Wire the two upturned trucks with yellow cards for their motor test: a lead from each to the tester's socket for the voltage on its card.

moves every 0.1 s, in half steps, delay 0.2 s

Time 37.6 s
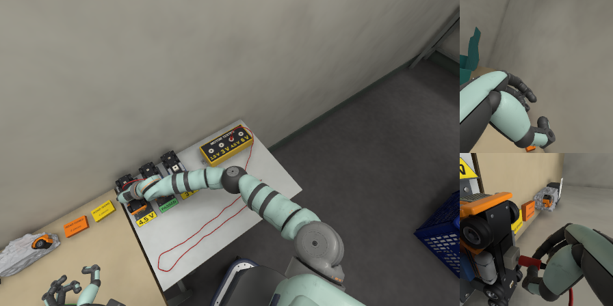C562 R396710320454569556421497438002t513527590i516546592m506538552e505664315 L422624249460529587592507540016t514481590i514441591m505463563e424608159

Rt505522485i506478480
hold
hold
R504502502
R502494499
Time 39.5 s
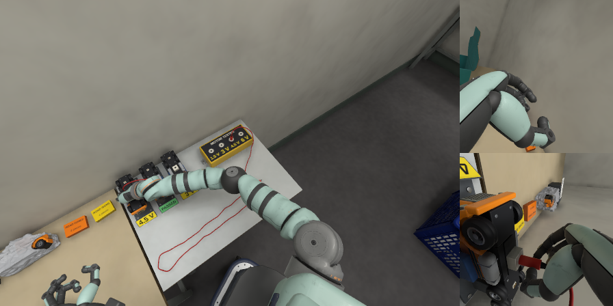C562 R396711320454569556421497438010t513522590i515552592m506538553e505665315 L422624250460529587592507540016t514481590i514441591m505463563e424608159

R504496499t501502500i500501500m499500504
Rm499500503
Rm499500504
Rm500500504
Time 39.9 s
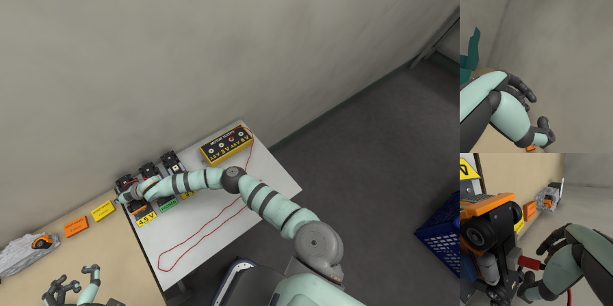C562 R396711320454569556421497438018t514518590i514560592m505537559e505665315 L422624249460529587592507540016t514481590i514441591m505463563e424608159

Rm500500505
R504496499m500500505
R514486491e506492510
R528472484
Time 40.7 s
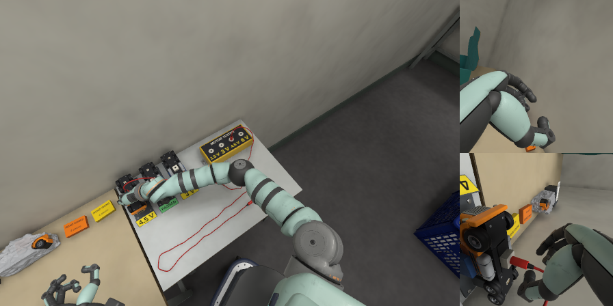C562 R404704317454569556421497439017t514519590i514560592m505537565e511663320 L422624250460529587592507540016t514481590i514441591m505463563e424608159

R594458515508508506500
R595464522510508505500
R595468529510508505500
R595472535510508505500
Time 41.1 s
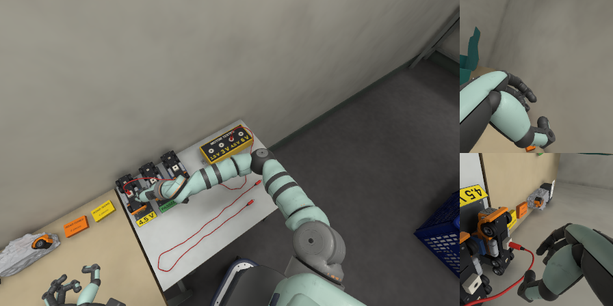C562 R424693318454563562418497442017t514519590i514560592m505537563e529663331 L422624250460529587592507540016t514481590i514441591m505463563e424608159

R593476539510508505500
R593478542510508505500
R593482545510508505500
R591484546510508505500
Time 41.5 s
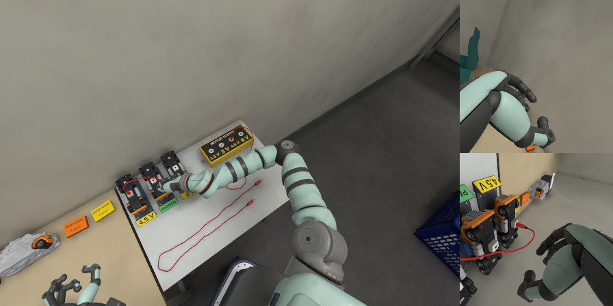C562 R445688327455557569415498447017t514519590i514560592m505537563e549659337 L422624250460529587592507540016t514481590i514441591m505463563e424608159

R591488549510510505500
R588490549510510505500
R578492546510508505500
R565494539510508505500
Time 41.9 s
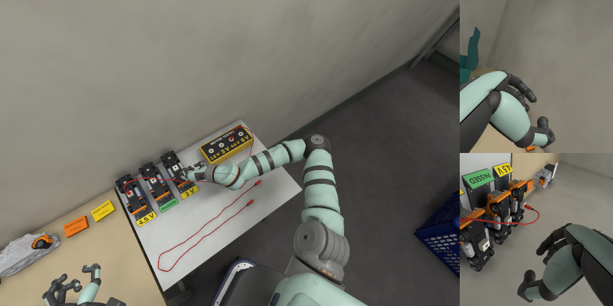C562 R465685338458550576412497453017t514519590i514560592m505537563e571650337 L422624250460529587592507540016t514481590i514441591m505463563e424608159

R545494525507506505500
R527496514
R512498505503502500500
R503496500
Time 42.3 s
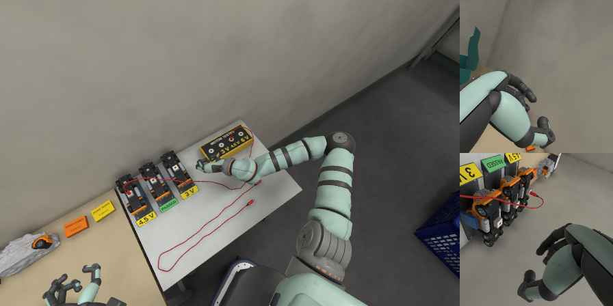C562 R478684345459544580410496456017t514519590i514560592m505537563e584641334 L422624250460529587592507540016t514481590i514441591m505463563e424609159

hold
hold
hold
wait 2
R500498497
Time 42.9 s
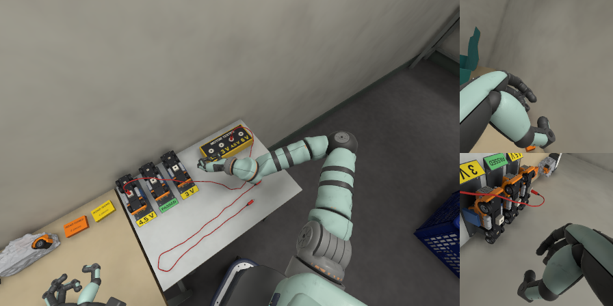C562 R479684346460543581410497457017t514519590i514560592m505537563e585640333 L422624250460529587592507540016t514481590i514441591m505463563e424608159

hold
R500496497
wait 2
B500497498
B498489490
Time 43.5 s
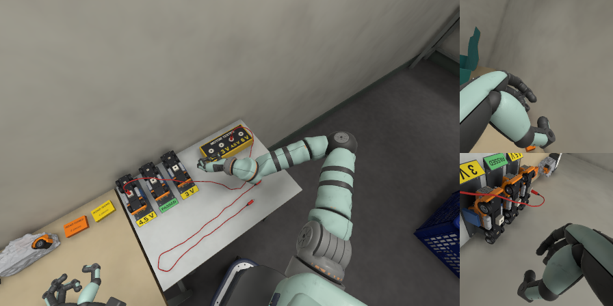C562 R478684346460543581410497457017t514519590i514560592m505537563e585640333 L422624250460529587592507540016t514481590i514441591m505463563e424608159

B496477480
B493465471
B491455462
B489448455
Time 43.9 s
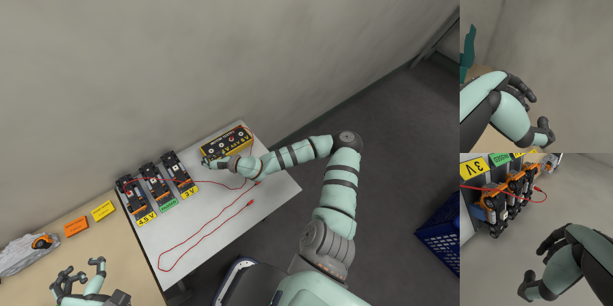C562 R485683350463543582409498460017t514519590i514560592m505537563e593640336 L425624255463529588593506537016t514481590i514441591m505463563e426608167

B488443450
B487440448
B487439448
B488441449
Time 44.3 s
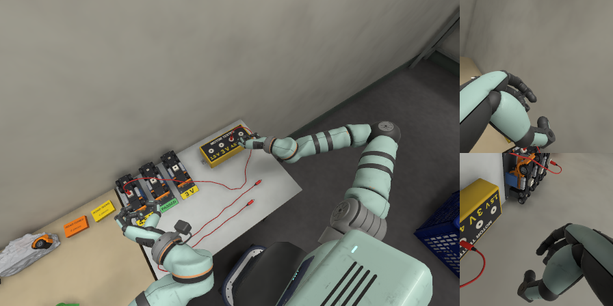C562 R523684374474543586404497472017t514519590i514560592m505537563e626640343 L452624289475529592597507524016t514481590i514441591m505463563e439608199

B489446453
B490453459
B492462467
B495472476
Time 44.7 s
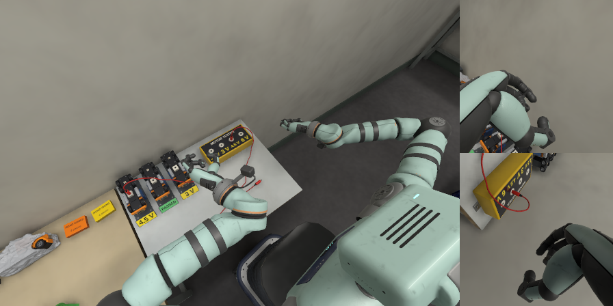C562 R569684394487544589401497488017t514519590i514560592m505537563e665640347 L485624320490529595599507508016t514481590i514441591m505463563e458608233

B497484487
hold
hold
hold
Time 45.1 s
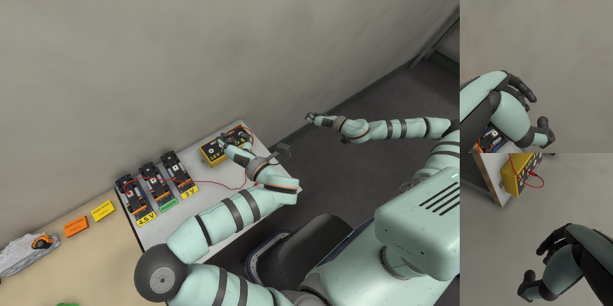C562 R593684400494543590400496495017t514519590i514560592m505537563e685640347 L504623333497529596600507501016t514481590i514441591m505463563e469609248

hold
hold
hold
hold
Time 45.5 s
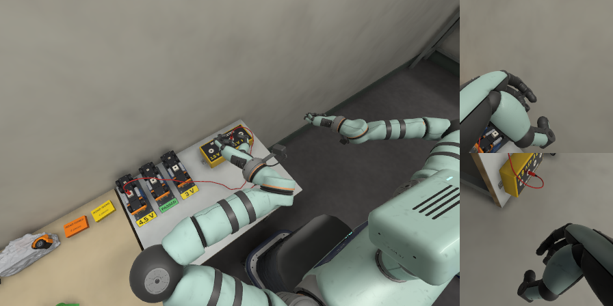C562 R591684399495543590400497495017t514519590i514560592m505537563e685640346 L502624333497529596600506501016t514481590i514441591m505463563e469609249

hold
hold
hold
hold
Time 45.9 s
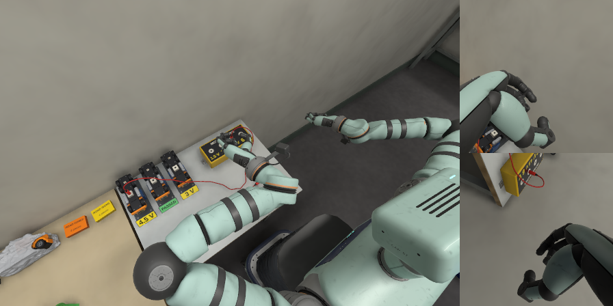C562 R592684400494543590400497495017t514519590i514560592m505537563e685640346 L503624333497529596600507501016t514481590i514441591m505463563e469608249

L501500498503500495500
L500504500506498488500
L496510503512498477500
L495518506517496466500
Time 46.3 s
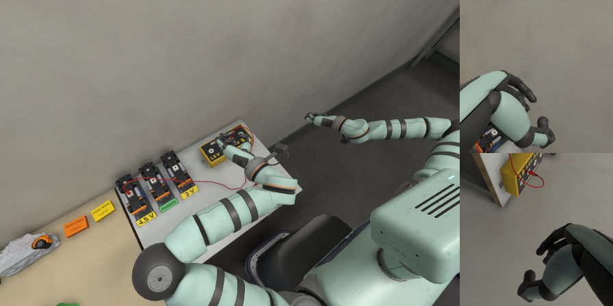C562 R592684400494543590400497495017t514519590i514560592m505537563e685640346 L503624333498529596600505501016t514481590i514441591m505463563e469609249

L492524507521494454500
L491530509526492444500
L490536511531488435500e490536506
L488546510532484424500e491538504
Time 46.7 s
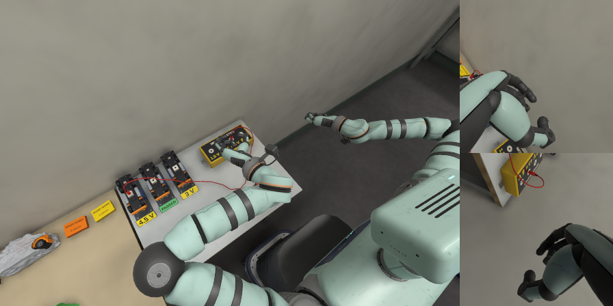C562 R592684400494543590400497495017t514519590i514560592m505537563e685640346 L501628335500517599598479503016t514481590i514441591m505463563e468613250

L487554509534480416500e489548504
L483560507537474409500e488552501
L481568506537468400500e488552496
L485578504536464393500e489562495
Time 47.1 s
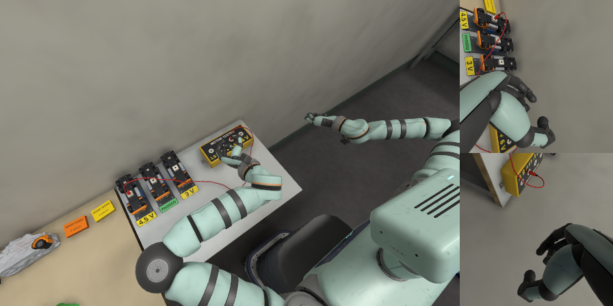C562 R592684400494543590400497495017t514519590i514560592m505537563e685640346 L499638338491494599570429502016t514481590i514441591m505463563e465622251

L489584499536460388500e491568491
L493592496534454385500e493568487
L498598495531448381500e496570487
L505600491527444379500e498570481
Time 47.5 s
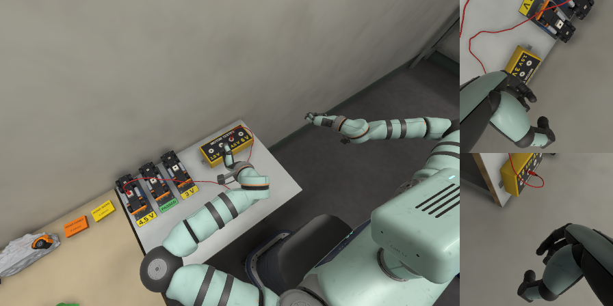C562 R592684400494543590400497495017t514519590i514560592m505537563e685640346 L494655339455488588497401486016t514481590i514441591m505463563e463636250

L513600488524442378500e499570475
L520596488519440378500e503568472
L525590486517440378500e506568467
L530582484513438381500e509566464
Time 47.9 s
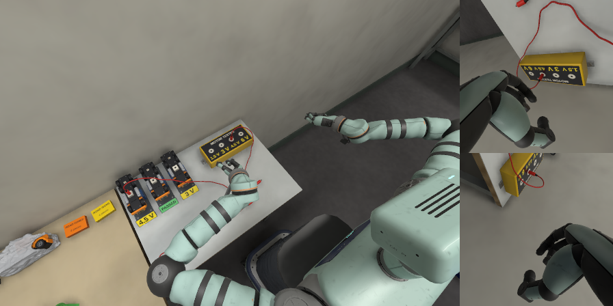C562 R592684400494543590400497495017t514519590i514560592m505537563e685640346 L494680337428530562434445450016t514481590i514441591m505463563e463652246

L535574484510438384500e511562465
L534564486508440387500e513558462
L532556485505444393500e515554461
L528546485502446398500e515550461
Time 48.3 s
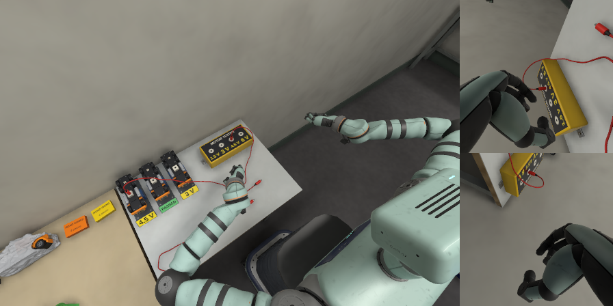C562 R592684400494543590400497495017t514519590i514560592m505537563e685640346 L502701334458582538448512416016t514481590i514441591m505463563e465666238

L523540485500450403500e517546462
L521532486498454411500e518540464
L516526486498458420500e517534466
L512520486498462429500e516530468
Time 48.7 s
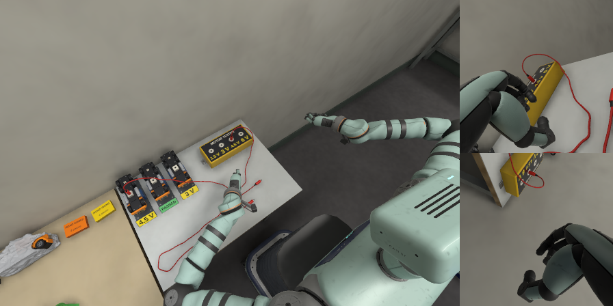C562 R592684400494543590400497495017t514519590i514560592m505537563e685640346 L510712331516593534508533406016t514481590i514441591m505463563e468678229

L507516486499468436500e516526472
L504514488498474447500e514520476
L503510490497478458500e514516482
L502506492498484468500e509512487
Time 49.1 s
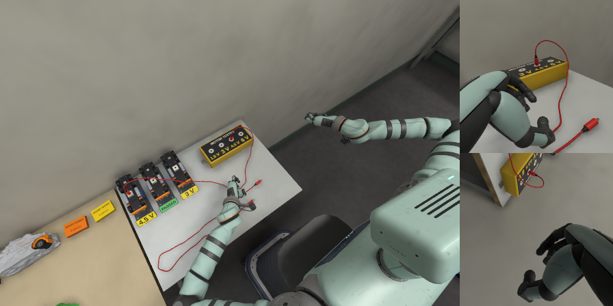C562 R592684400494543590400497495017t514519590i514560592m505537563e685640346 L514717328553574542549514414016t514481590i514441591m505463563e472684222

L501504494499490479500e506508492
L500500496499494488500
hold
hold
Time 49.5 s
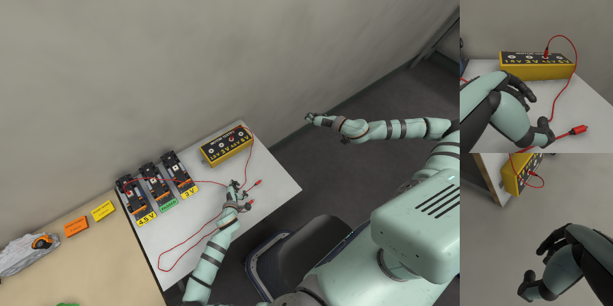C562 R592684400494543590400497495017t514519590i514560592m505537563e685640346 L515719327564559549561498421016t514481590i514441591m505463563e474687219

L501498498
hold
hold
L499498497
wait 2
L518514509498500504500
L537528521496500507500
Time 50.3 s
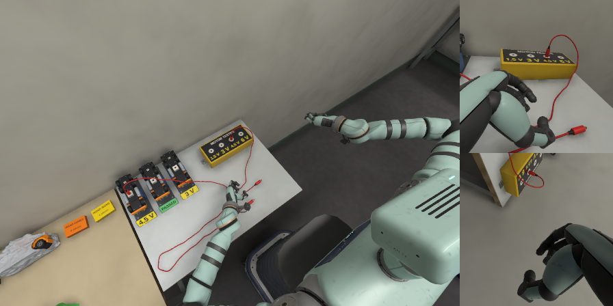C562 R592684400494543590400497495017t514519590i514560592m505537563e685640346 L515719327565558549562497422016t514481590i514441591m505463563e474688218

L543532526495502506500
L544534524495502506500
L542534523495500509500
L542532523495500509500e532526539
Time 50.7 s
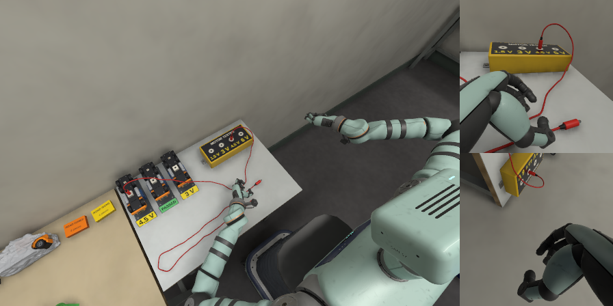C562 R592684400494543590400497495017t514519590i514560592m505537563e685640346 L522726332563562546561497421016t514481590i514441591m505463563e479693224

L539530520496500504500
L533526519496500503500
L526522515
L519518512499500502500t500497500i500503500
